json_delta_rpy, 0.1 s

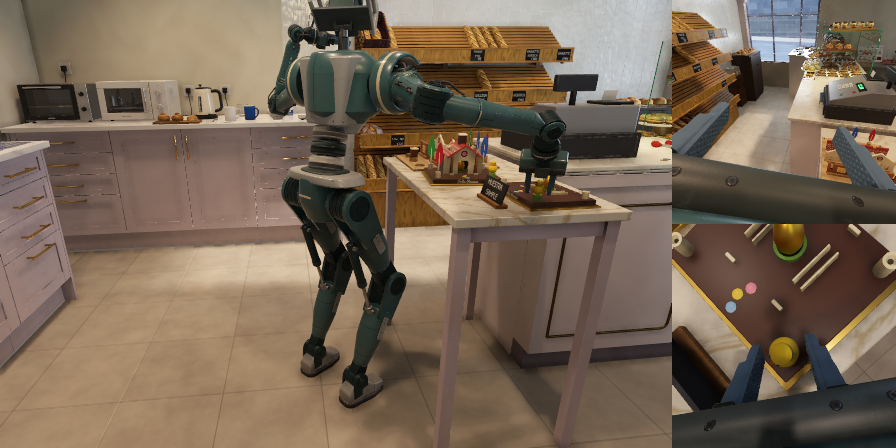R 184 -621 913, 44 18 -88, 38 -93 0, 44. L 363 352 1353, 91 -39 -12, -41 -88 -24, 110. Base. Camera -1009 -1085 1226, 64 69 -34, 73 -68 -1

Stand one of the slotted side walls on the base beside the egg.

{"right": {"position": {"x": -1.6, "y": 0.4, "z": 11.9}}}
